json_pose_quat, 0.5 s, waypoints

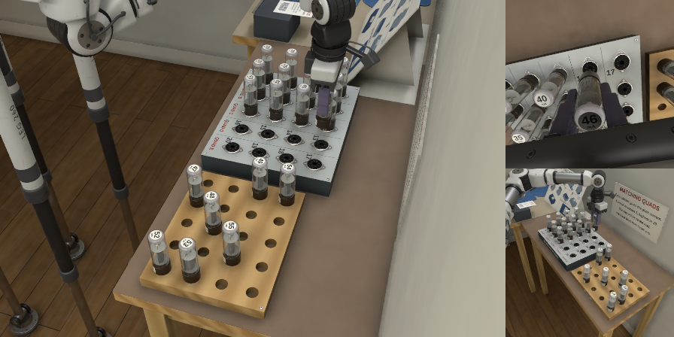R 753 43 156, 1 1 -100, -1 -100 -1, 30. Base. Camera 879 -885 861, -21 69 -69, 96 28 -1
{"arm": {"position": [0.753, 0.043, 0.156], "rotation": [0.004, -1.000, 0.004, -0.006], "gripper": 0.030}, "base": [0.000, 0.000, 0.000]}

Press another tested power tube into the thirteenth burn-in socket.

{"arm": {"position": [0.755, 0.043, 0.113], "gripper": 0.021}}
